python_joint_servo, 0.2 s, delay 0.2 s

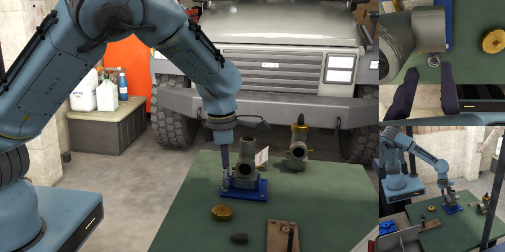R joints 10 40 57 110 -65 59 -135, 494 233 940, 12 3 -99, 18 -98 -1, 32. Torso joints 488. Camera 583 -531 1300, -21 92 -34, 97 23 0
arm.servo_j([0.181, 0.697, 0.994, 1.911, -1.127, 1.025, -2.350])
arm.gripper.move(0.032)
torso.move(0.488)

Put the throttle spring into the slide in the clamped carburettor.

arm.servo_j([0.158, 0.724, 0.964, 1.920, -1.153, 0.991, -2.309])
